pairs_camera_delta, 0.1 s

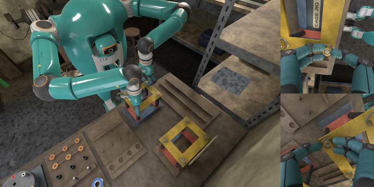R -16 74 665, 5 60 80, -16 -79 60, 22, tips 0 -20 129, 12 19 130, -12 19 130. L 33 -61 762, 5 61 79, -67 -57 47, 11, tips 0 15 129, 12 -12 130, -12 -13 130. Base. Camera 705, -5 -60 -80

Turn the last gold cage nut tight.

R: position x=+0 y=+0 z=+0 rotation rx=-1.6 ry=-17.3 rz=-23.2 grip=-1 thumb thumb_x=+0 thumb_y=+0 thumb_z=+0 index index_x=+0 index_y=+0 index_z=+0 middle middle_x=+0 middle_y=+0 middle_z=+0 | L: position x=+0 y=+1 z=+1 rotation rx=+1.2 ry=+15.9 rz=+21.2 grip=-11 thumb thumb_x=+0 thumb_y=-6 thumb_z=-3 index index_x=+0 index_y=+5 index_z=-2 middle middle_x=+0 middle_y=+6 middle_z=-4
